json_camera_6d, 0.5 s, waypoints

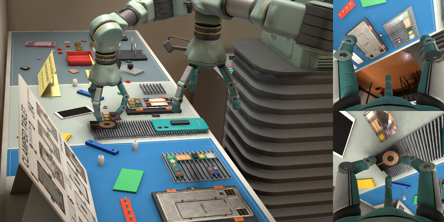R -179 0 1614, -6 92 39, 68 32 -66, 63, tips 0 -40 146, 34 20 147, -34 20 147. L 82 -28 1295, -6 92 39, -22 -39 89, 142, tips 0 82 147, 71 -41 147, -71 -41 147. Base. Camera 696, 6 -92 -39
{"right": {"position": [-0.179, 0.000, 1.614], "rotation": [0.730, -0.228, 0.645, 0.681, 0.323, -0.657], "gripper": 0.063, "thumb": [0.000, -0.040, 0.146], "index": [0.034, 0.020, 0.147], "middle": [-0.034, 0.020, 0.147]}, "left": {"position": [0.082, -0.028, 1.295], "rotation": [-0.973, 0.037, -0.228, -0.224, -0.393, 0.892], "gripper": 0.142, "thumb": [0.000, 0.082, 0.147], "index": [0.071, -0.041, 0.147], "middle": [-0.071, -0.041, 0.147]}, "base": [0.000, 0.000, 0.000]}

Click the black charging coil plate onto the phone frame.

{"right": {"position": [-0.178, 0.027, 1.629], "rotation": [0.741, -0.223, 0.633, 0.669, 0.327, -0.668], "gripper": 0.064, "thumb": [0.000, -0.040, 0.146], "index": [0.034, 0.020, 0.147], "middle": [-0.035, 0.020, 0.147]}, "left": {"position": [0.082, -0.028, 1.295], "rotation": [-0.973, 0.037, -0.228, -0.224, -0.394, 0.892], "gripper": 0.142, "thumb": [0.000, 0.082, 0.147], "index": [0.071, -0.041, 0.147], "middle": [-0.071, -0.041, 0.147]}, "base": [0.000, 0.000, 0.000]}
